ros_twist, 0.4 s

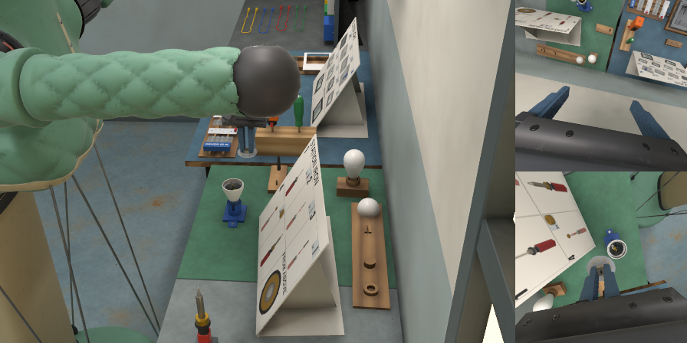R 520 153 228, 0 -1 -100, -100 9 0, 11. L 822 363 639, 0 0 -100, 0 100 0, 110. Camera 718 -1155 1037, -11 82 -56, 99 11 -4

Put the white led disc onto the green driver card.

right_twist: {linear: {x: -0.092, y: 0.020, z: -0.181}, angular: {x: 0.01, y: 0.00, z: 0.24}}
right_gripper: {position: 0.000}
left_twist: {linear: {x: 0.000, y: 0.000, z: 0.000}, angular: {x: 0.00, y: 0.00, z: 0.00}}
left_gripper: {position: 0.110}
